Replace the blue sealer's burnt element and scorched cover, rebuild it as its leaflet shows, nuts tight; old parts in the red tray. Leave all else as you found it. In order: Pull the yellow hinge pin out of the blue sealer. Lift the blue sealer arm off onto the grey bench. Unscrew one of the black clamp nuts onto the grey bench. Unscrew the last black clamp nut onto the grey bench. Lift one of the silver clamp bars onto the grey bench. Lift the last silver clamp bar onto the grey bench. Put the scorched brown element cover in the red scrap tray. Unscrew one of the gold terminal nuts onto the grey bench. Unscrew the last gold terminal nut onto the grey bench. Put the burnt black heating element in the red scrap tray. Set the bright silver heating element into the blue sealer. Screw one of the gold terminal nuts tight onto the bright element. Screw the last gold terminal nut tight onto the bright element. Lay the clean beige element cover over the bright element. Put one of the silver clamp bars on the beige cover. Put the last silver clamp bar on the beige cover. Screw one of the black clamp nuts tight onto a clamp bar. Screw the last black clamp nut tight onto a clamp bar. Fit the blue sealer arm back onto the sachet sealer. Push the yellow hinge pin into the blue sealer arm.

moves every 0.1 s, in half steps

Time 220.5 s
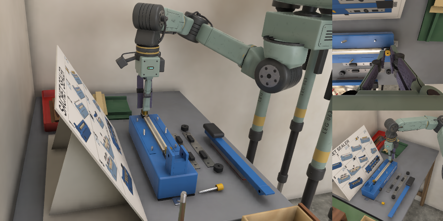C524 R488586455500600500461500592012e524540536

R500500500500382500500e503492500
R500502500500382500500
R500500500500380500500e503494500
R500500500499380499500e501500501
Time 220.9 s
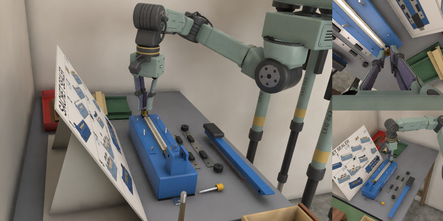C524 R488586455500600500405500530012e524541536

R500500500499380499500e501498501
R500500500500382500500e500498500
R500500500500382500500e497506500
R500500500500378500500e501498501
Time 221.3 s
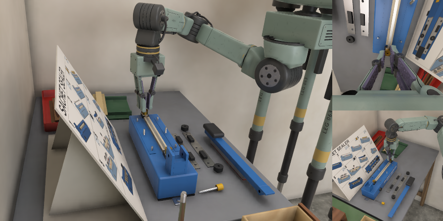C524 R488586455500600500417500445012e524541536

R500502500500382500500
R500500500500382500500e503494500
R500500500499382499500e501500501
R499500501500382500500e501494499
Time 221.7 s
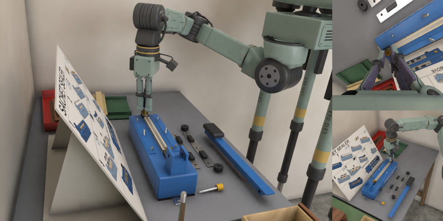C524 R488586455500600500477500403012e524541536

R500500500500378500500e500498500
R500500500500380500500
R500500500500382500500
R500504500500388500500
